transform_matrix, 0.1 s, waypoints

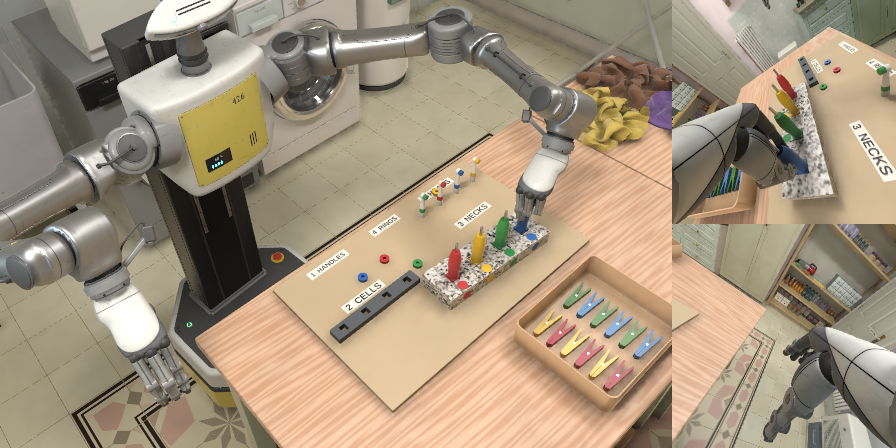R 554 -453 249, 0 0 -100, 98 -17 0, 104, tips 9 -10 133, 25 112 135, 7 113 135, -11 113 131. L 729 325 107, 1 0 -100, -17 98 0, 10, tips 15 -32 134, 16 -69 136, 7 -47 75, -11 -44 67. Base. Camera 1128 -572 1076, -51 45 -73, 70 71 -6
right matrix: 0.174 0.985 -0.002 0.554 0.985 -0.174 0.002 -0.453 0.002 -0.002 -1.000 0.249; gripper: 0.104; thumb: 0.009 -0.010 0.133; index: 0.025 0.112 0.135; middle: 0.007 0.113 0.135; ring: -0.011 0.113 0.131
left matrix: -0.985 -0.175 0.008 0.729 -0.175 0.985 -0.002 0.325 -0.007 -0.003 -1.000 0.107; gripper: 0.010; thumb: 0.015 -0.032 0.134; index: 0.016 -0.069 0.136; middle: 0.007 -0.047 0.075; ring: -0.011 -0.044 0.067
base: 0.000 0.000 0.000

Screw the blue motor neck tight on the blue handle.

right matrix: 0.174 0.985 -0.002 0.553 0.985 -0.174 0.004 -0.454 0.004 -0.003 -1.000 0.249
left matrix: -0.944 0.330 0.001 0.727 0.330 0.944 0.004 0.325 0.001 0.004 -1.000 0.108; gripper: 0.000; thumb: 0.017 -0.048 0.130; index: 0.020 -0.051 0.130; middle: 0.007 -0.047 0.070; ring: -0.011 -0.045 0.062
